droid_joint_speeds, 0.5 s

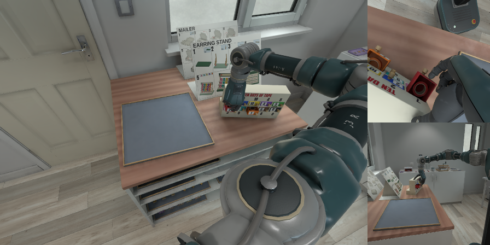R joints 74 108 -84 95 -87 79 40, 292 -629 957, 37 -49 -79, -47 63 -62, 54, tips 15 -3 124, 15 88 125, 6 43 74, -10 40 66, -22 39 59. Torso joints 701. Base. Head -50 48. Camera 100 -64 1422, 43 -51 -74, -77 -64 0

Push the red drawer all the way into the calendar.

[-0.01, 0.09, -0.04, 0.16, -0.15, -0.23, 0.09, 0.59, 0.001, 0.016, -0.002, 0.000, 0.000, 0.000, 0.000, 0.000, 0.000, 0.000, 0.000, 0.000, 0.000, 0.000, 0.000, -0.001, 0.000, 0.000, 0.000, 0.00, 0.00]
